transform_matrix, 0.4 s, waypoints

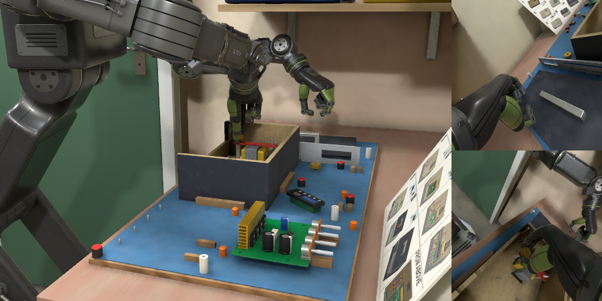R 387 22 89, -1 -1 -100, -7 100 0, 15, tips 16 33 123, 24 62 125, 6 65 125, -10 40 61, -21 39 55. L 582 241 86, 13 -12 -98, -75 63 -17, 11, tips 18 -28 106, 18 -66 108, 6 -43 74, -10 -40 66, -22 -39 60. Base. Camera 500 -1087 390, -12 95 -29, 99 12 -1
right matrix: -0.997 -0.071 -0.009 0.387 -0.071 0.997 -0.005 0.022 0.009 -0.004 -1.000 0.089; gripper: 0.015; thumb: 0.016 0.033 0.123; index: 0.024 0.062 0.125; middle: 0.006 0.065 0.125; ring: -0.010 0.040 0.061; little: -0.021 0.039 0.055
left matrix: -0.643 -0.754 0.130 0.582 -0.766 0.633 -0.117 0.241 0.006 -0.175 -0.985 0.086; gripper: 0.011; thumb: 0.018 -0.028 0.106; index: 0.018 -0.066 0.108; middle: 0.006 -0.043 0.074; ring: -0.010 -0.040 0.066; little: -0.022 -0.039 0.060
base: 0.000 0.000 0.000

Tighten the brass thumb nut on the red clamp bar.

right matrix: -0.875 0.485 -0.006 0.388 0.485 0.875 0.000 0.022 0.005 -0.003 -1.000 0.090; gripper: 0.001; thumb: 0.016 0.045 0.119; index: 0.022 0.054 0.123; middle: 0.006 0.058 0.122; ring: -0.010 0.040 0.057; little: -0.021 0.039 0.053
left matrix: -0.643 -0.754 0.130 0.582 -0.766 0.633 -0.116 0.240 0.005 -0.174 -0.985 0.086; middle: 0.006 -0.043 0.075; little: -0.021 -0.039 0.060
